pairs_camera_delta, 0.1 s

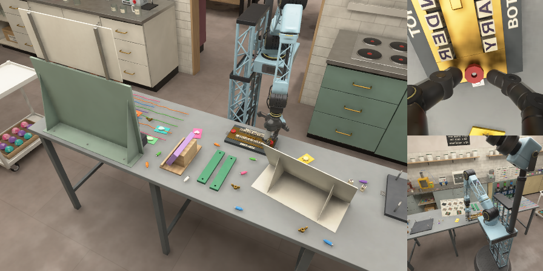R 372 23 1680, 2 73 68, 67 -52 53, 32, tips 0 -30 175, 30 124 158, 0 26 178, -30 122 159. Base. Camera 1192, -1 -75 -66

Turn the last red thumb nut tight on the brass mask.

position x=+0 y=+3 z=+2 rotation rx=-0.1 ry=+0.0 rz=+0.0 grip=+1 thumb thumb_x=+0 thumb_y=+1 thumb_z=+0 index index_x=+0 index_y=+2 index_z=-2 middle middle_x=+0 middle_y=+1 middle_z=+0 ring ring_x=+0 ring_y=+4 ring_z=-4 | base forward=+0 left=+0 turn_left=+0.0
